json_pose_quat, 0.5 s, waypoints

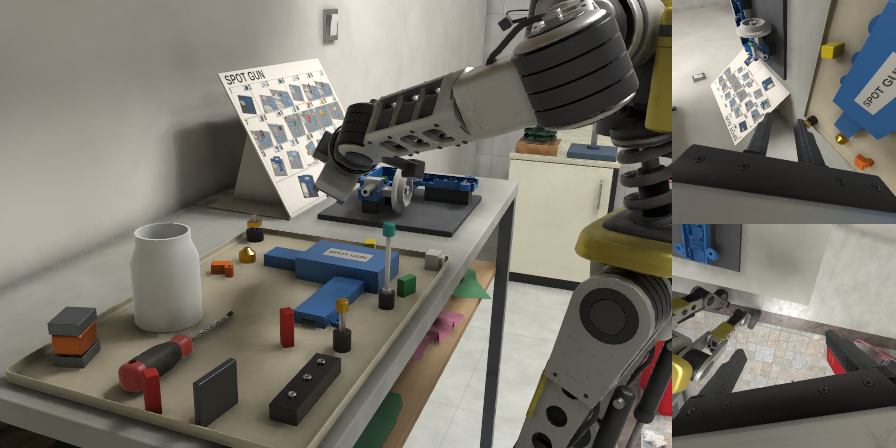R 331 -309 221, 0 0 -100, 71 -71 0, 110. L 333 330 145, 72 -52 -47, -1 66 -75, 31. Base. Camera -328 1050 391, 64 -70 -31, -74 -68 1
{"right": {"position": [0.331, -0.309, 0.221], "rotation": [0.001, 0.924, 0.382, 0.000], "gripper": 0.110}, "left": {"position": [0.333, 0.330, 0.145], "rotation": [0.352, -0.164, 0.841, -0.377], "gripper": 0.031}, "base": [0.000, 0.000, 0.000]}

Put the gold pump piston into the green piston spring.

{"right": {"position": [0.330, -0.309, 0.221]}, "left": {"position": [0.230, 0.449, 0.133], "rotation": [0.547, -0.027, 0.800, -0.244]}}
